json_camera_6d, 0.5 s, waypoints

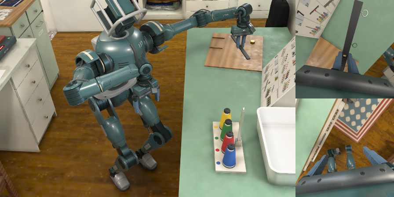R -3 27 1484, 7 77 63, -75 46 -47, 110. L 519 -298 1816, 7 77 64, -99 14 -6, 17. Base. Camera 1168, -7 -77 -63
{"right": {"position": [-0.003, 0.027, 1.484], "rotation": [0.654, 0.442, -0.614, -0.753, 0.456, -0.474], "gripper": 0.110}, "left": {"position": [0.519, -0.298, 1.816], "rotation": [0.136, 0.626, -0.768, -0.988, 0.139, -0.061], "gripper": 0.017}, "base": [0.000, 0.000, 0.000]}

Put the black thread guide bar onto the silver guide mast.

{"right": {"position": [-0.003, 0.027, 1.484], "rotation": [0.654, 0.443, -0.613, -0.753, 0.456, -0.474], "gripper": 0.110}, "left": {"position": [0.523, -0.250, 1.641], "rotation": [0.319, 0.587, -0.744, -0.945, 0.256, -0.203], "gripper": 0.000}, "base": [0.000, 0.000, -0.001]}
